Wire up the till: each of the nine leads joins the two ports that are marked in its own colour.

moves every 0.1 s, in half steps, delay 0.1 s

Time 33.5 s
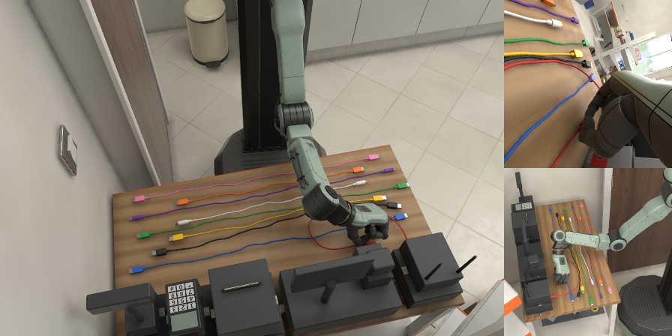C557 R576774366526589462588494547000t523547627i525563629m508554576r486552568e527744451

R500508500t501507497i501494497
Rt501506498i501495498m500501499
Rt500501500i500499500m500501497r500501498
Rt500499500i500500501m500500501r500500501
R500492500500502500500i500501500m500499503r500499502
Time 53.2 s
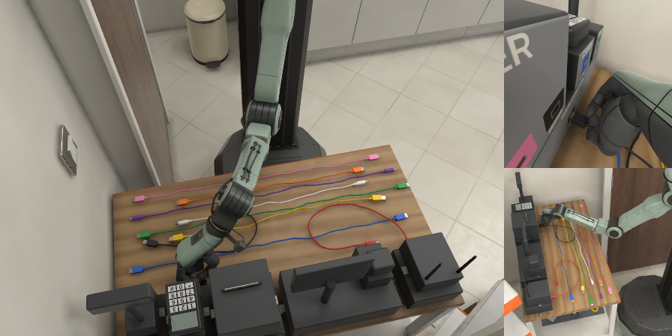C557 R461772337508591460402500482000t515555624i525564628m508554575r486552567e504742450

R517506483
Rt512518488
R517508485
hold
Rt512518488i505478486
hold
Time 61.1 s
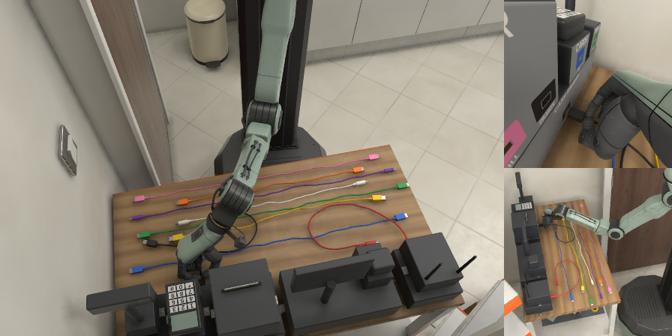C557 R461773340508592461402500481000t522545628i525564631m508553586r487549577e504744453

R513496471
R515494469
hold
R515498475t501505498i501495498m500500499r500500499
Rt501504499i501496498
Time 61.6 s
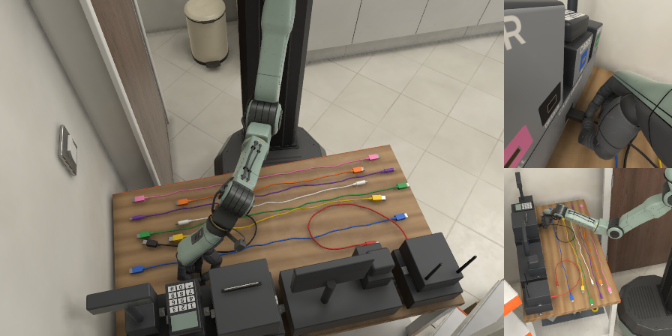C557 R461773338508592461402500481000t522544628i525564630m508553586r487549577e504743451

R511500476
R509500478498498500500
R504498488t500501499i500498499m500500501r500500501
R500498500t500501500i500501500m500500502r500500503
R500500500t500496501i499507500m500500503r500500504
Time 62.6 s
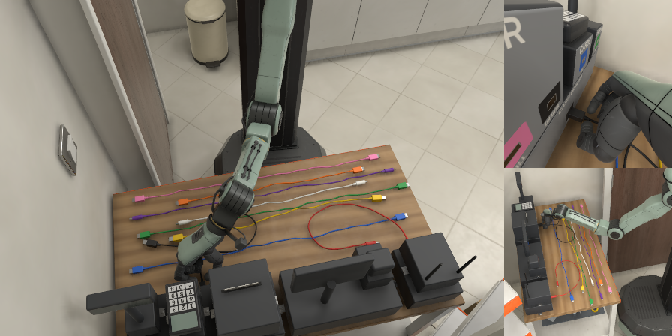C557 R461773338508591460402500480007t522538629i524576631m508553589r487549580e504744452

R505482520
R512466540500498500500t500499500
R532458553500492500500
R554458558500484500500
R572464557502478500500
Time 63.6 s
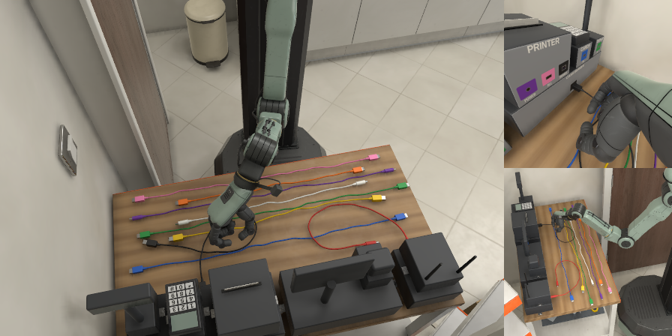C557 R486758361517591463410499457008t522537629i524576631m508553589r487549580e512757469

R592488545500468498500
R592490545502468500500
R594492542502466500500
R594494542502464498500
R594496540502464498500
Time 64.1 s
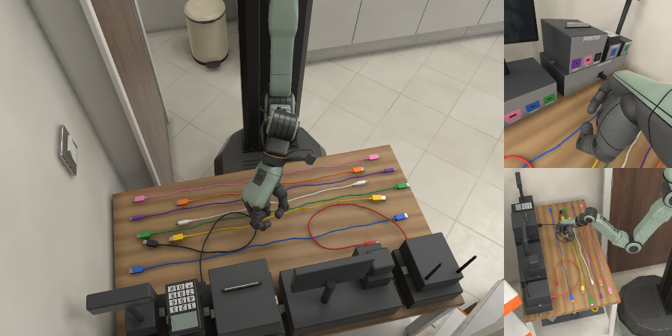C557 R512755373527592470427499432008t522537629i524576631m508553589r487549580e518762479

R594496540500464498500
R594498540500464498500
R596500538502464498500
R596502538502464498500
R596502538500464498500
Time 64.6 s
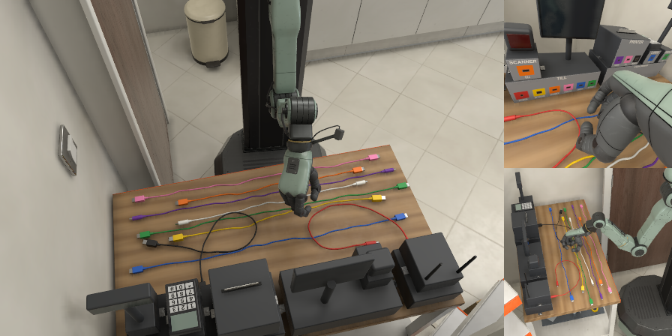C557 R537754385535592480453499412008t522537629i524576631m508553589r487549580e522764485

R596504538500466498500
R598506538502466500500
R598508538502466500500
R595510536500468498500
R595514536500470498500
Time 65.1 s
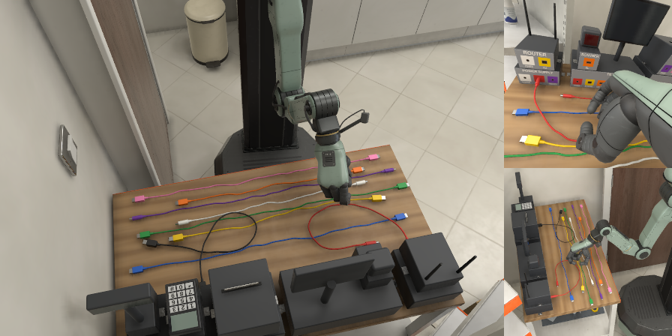C557 R564756395539592493483500402008t522537629i524576631m508553589r487549580e527765489

R595516534500472498500
R595520534502474498500
R591526533502474498500
R583534529500478498500
R569540525500482498500
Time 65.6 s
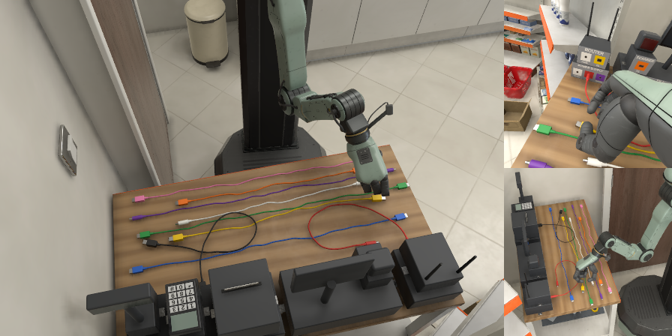C557 R590761405540592504509500400008t522537629i524576631m508553589r487549580e532766492

R545544516500488498500
R522544507500492498500
R506528502
R500508500
hold
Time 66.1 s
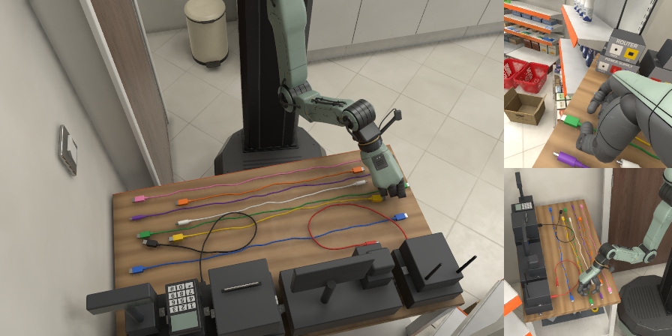C557 R601771409540591508520500402008t522537629i524576631m508553589r487549580e532767496

hold
R514506503
R526514507500498500500
R526524507
R518528503
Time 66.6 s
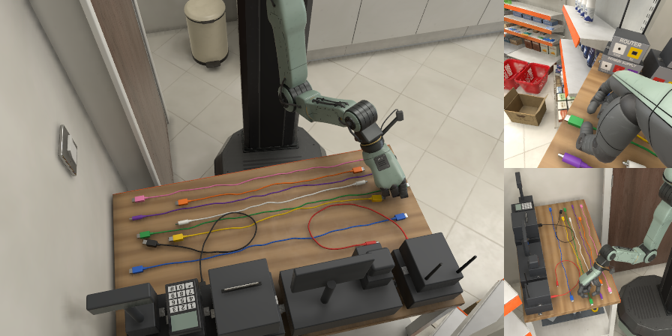C557 R604773410540591508520500402008t522537629i524576631m508553589r487549580e533767497

R510528504
R502524502
R500514500
Ri500501500
Rt499502501i500497500
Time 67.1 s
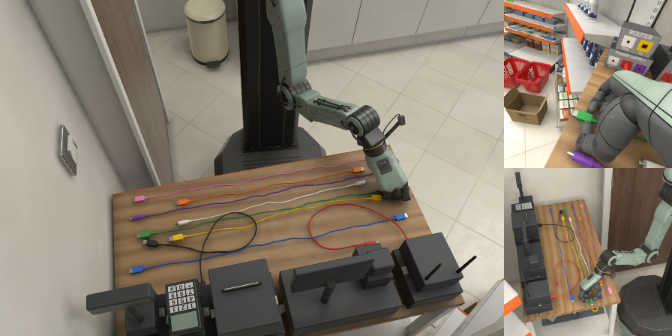C557 R606778410540591508520500402008t523537628i524575630m508553589r487549580e532767499

Rt499504501i500495501
hold
Rt499500500i500498500
Rt500503498i501496497m500500499r500500499
Rt501508496i502491495m500499496r500500496
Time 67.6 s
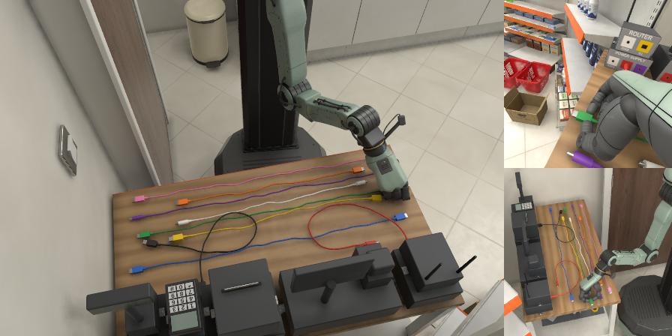C557 R606778410540591508520500402004t523539628i524572631m508553589r487549580e532767499

Rt501513494i502487493
Ri502488494m500500496r500500496
Rt501513495i503487494m500500496r500500497
Rm500500496r500500497
Rm500500496r500501497
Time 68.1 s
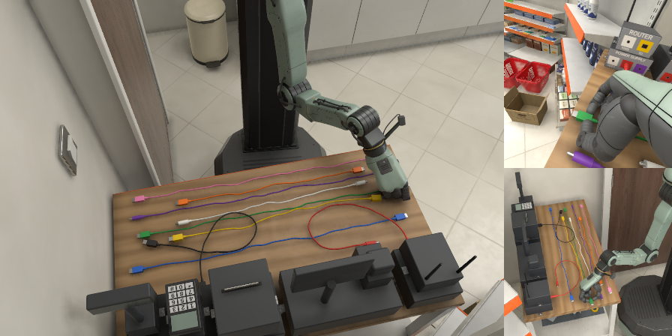C557 R606779410540591508520500402002t523540627i525571630m508552583r487549574e532767499

hold
Rm500500496r500501497
R498492498500502500500
R494466498500506500500m500501497r500501497
R480440491500514500500t501511495i500488493
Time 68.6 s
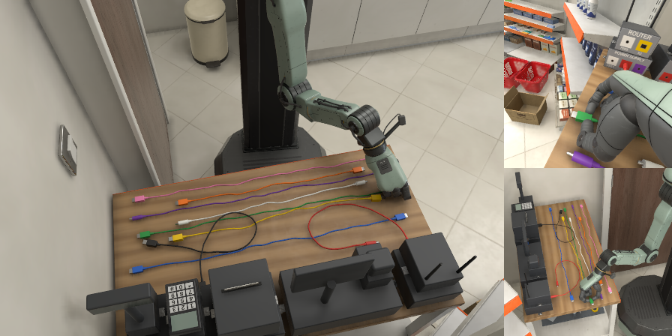C557 R606777410540591508519500402002t523540628i526571631m508552578r486550570e532767499

R457432482500524500500t501506498i499492496m500501498r500501498
R437440472500530500500t501508497m500501499r500501498
R427454467500534502500t502510496i502490495r500501499
R423468463500536502500t501511495i502489494
R423480465500536500500t502513494i503488493
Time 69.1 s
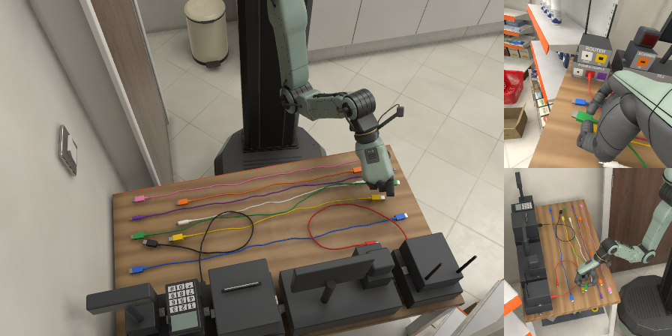C557 R591762403541591497493500400003t523540628i524571631m508554576r486552567e533766494

R425486465500538500500i503487493
R429490467500538502500t502515494i503485492
R431494467500538502500t502514494
R431498465498538502500
R433500467500538502500
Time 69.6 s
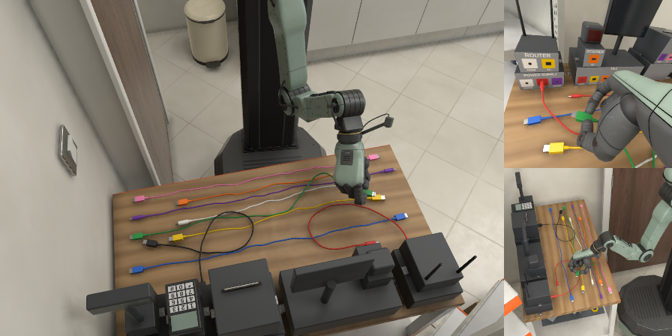C557 R571759393538591483459500409003t523541628i527571631m508554576r486552567e532766491

R435500466500536502500
R435502466500536502500
R437506466500538502500
R437506464498538502500
R437508462498538502500
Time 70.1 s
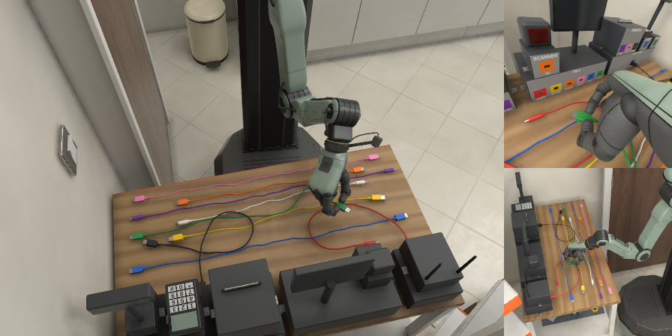C557 R552759384529591471430500429003t523541628i527571631m508554576r486552567e531764487

R435510462500538502500
R436510460500536502500
R436514458500536502500
R434516454500538500500
R432520451498538500500
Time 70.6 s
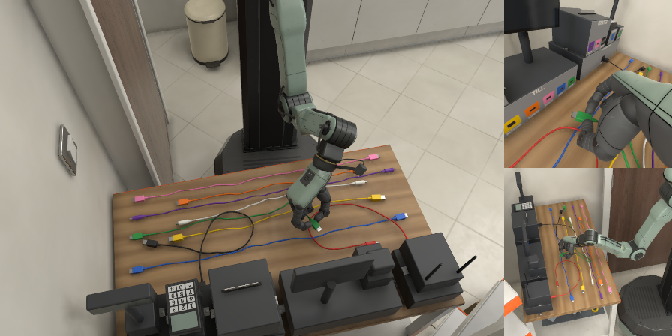C557 R534763372517591463409499457003t523541628i527571631m508554576r486552567e531761479

R430524445498536502500
R436528440500534502500
R450532438500530502500
R468530441500520502500
R488520448498512500500
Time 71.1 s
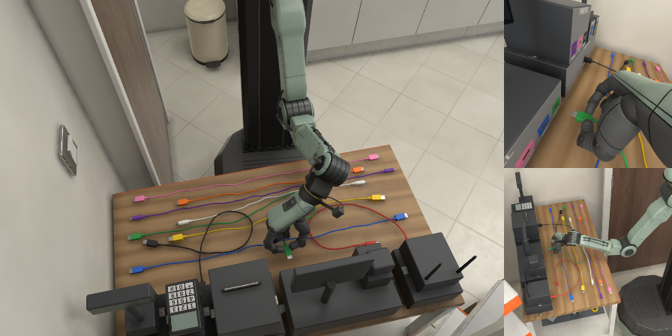C557 R517770356504592460401499488003t523541628i527571631m508554576r486552567e530755466

R499512464t503514494
R501504484
Rt503512495i500487493
Rt502508497i499491495
Rt502506498i499493496
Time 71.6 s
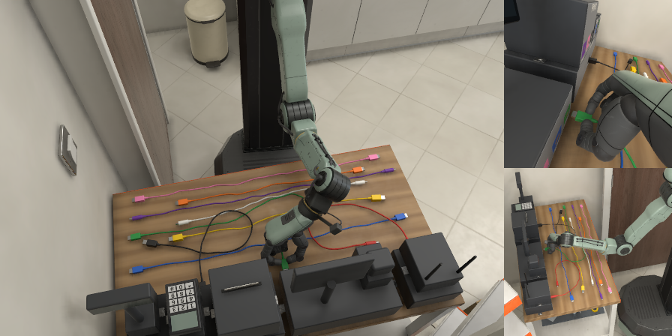C557 R515772350502591459400499491003t524540628i525571631m508554576r486552567e530751460

hold
hold
R502500500
R502500500500496500500
R500500498500486502500
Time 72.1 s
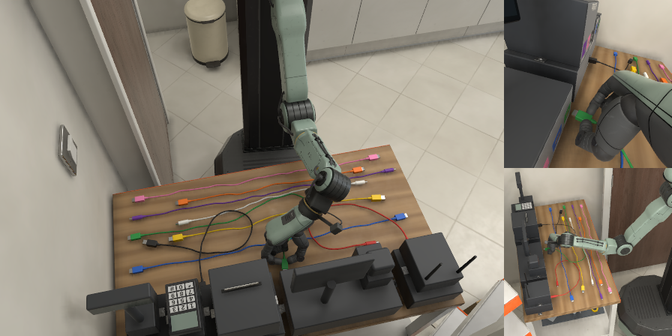C557 R516772350503591459400499491003t525540629i524571631m508554576r486552567e530751460

R498498498500480500500
R498496498500480500500
R500498500500484500500
R500500500500492500500
hold
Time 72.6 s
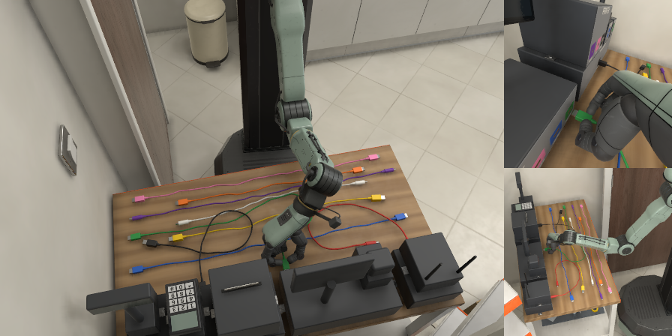C557 R516772350509591460403498475003t525540629i524571631m508554576r486552567e528753463

hold
hold
hold
R498500496500498498500
R498500494
R500500494
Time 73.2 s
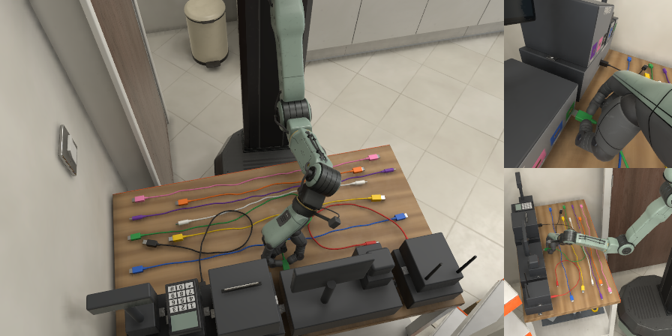C557 R516772349510591460403499474003t525540629i524571631m508554576r486552567e527753463

R502500494t499507497
R502500494
R500500494
R500500492
hold
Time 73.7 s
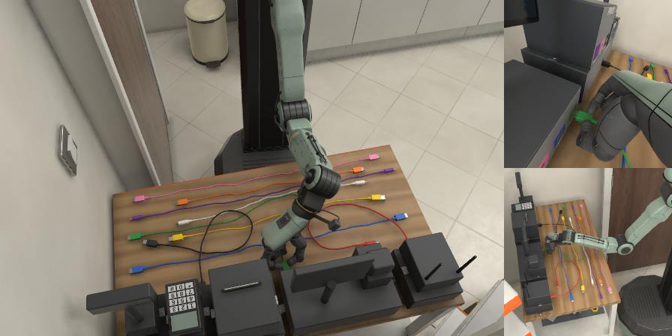C557 R516772347510591460403499474003t523540629i524571631m508554576r486552567e527752462

R502500496t502508497i502491496
Rt502510496i502490495
Rt502511495i502489494
Rt502512494i502487493
R504500494t503520490i504481488m500500501r500500501
R508500492t504526485i505475483
R510500490i506475483
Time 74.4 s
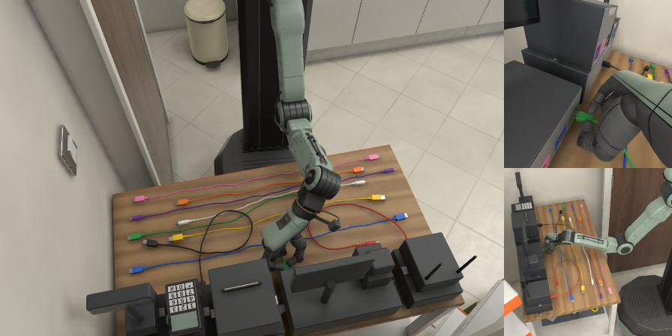C557 R516772347510591460403499475003t522540628i524571631m508554576r486552568e528752461

R511500486t505526485i505474483
R513500483500498500500m500500499r500500499
hold
hold
hold
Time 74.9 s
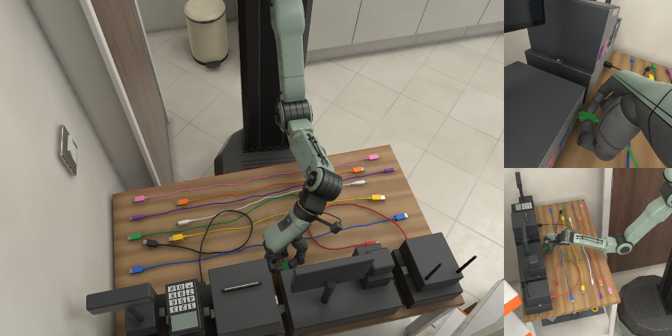C557 R517772346510591460403499475002t522541628i524571631m508554576r486552567e528751460

hold
hold
R510504490
R512506488
R514506487
Rt504525485
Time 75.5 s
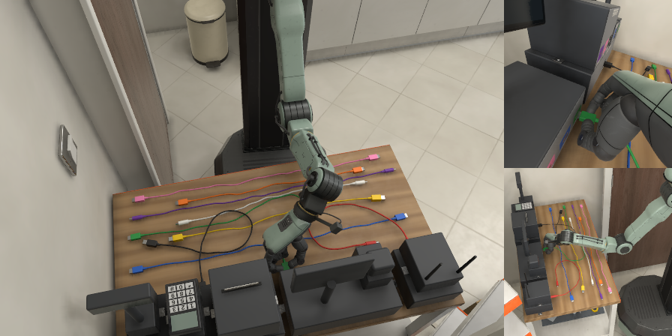C557 R517772346510591460403499475002t522542628i524571631m508554576r486552567e528751460

hold
hold
hold
R513506483
R515508481
